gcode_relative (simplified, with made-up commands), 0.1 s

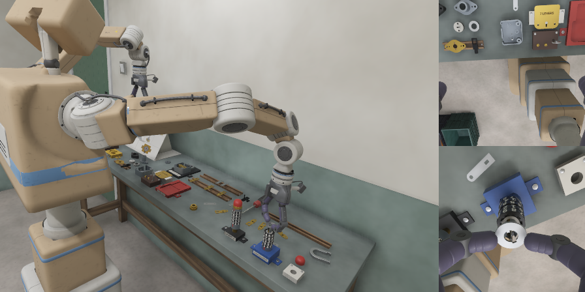R 405 -524 107, -8 4 -100, -47 -88 1, 23, tips 0 -21 130, 0 19 130. L 400 204 327, 0 0 -100, 0 -100 0, 126, tips 0 75 146, 0 -74 147. Base. Camera -202 -860 569, 69 65 -32, 70 -71 7

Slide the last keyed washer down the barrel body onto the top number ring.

T1 G91 G1 X0.3 Y0.0 Z-0.7 A0.0 B0.0 C0.0 S8.2
